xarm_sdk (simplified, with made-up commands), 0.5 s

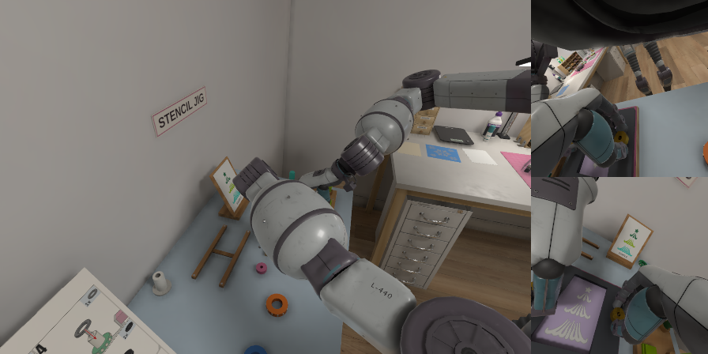R 652 -256 51, -1 1 -100, 94 -33 -1, 19, tips 20 36 153, 32 77 154, 9 74 154. L 674 -104 51, 0 -2 -100, 95 32 -1, 18, tips 19 -36 153, 35 -74 155, 8 -74 154. Base. Camera 693 402 625, 13 -81 -57, -99 -16 1
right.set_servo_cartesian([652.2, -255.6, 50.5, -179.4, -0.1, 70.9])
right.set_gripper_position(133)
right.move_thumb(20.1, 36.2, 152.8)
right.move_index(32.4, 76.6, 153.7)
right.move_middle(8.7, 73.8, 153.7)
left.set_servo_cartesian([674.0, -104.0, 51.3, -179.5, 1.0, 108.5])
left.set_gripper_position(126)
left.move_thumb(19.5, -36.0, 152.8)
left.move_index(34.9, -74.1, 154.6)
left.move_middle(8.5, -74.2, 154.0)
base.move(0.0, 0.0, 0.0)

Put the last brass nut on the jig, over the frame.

right.set_servo_cartesian([651.0, -254.3, 50.6, -179.6, 0.4, 53.8])
right.set_gripper_position(24)
right.move_thumb(24.7, 69.5, 140.8)
right.move_index(30.4, 56.5, 145.7)
right.move_middle(8.7, 61.6, 148.2)
left.set_servo_cartesian([674.3, -101.6, 51.3, -179.8, -0.1, 67.1])
left.set_gripper_position(18)
left.move_thumb(26.5, -72.1, 138.9)
left.move_index(30.1, -52.5, 145.8)
left.move_middle(7.8, -58.8, 147.1)
base.move(0.0, -0.1, 0.0)
